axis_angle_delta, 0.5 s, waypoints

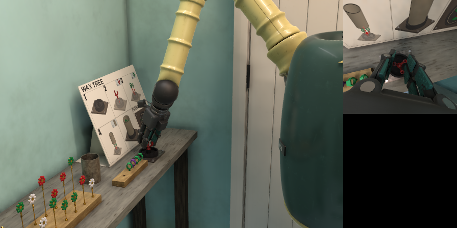R 589 -419 65, 33 -35 -88, -75 -66 -2, 31. Camera 460 1006 608, 2 -95 -30, -100 -2 -2

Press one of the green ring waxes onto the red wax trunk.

position: 0.1 0.0 0.2; rotation: 0.75 -0.58 0.33 0.1; gripper: 4.4
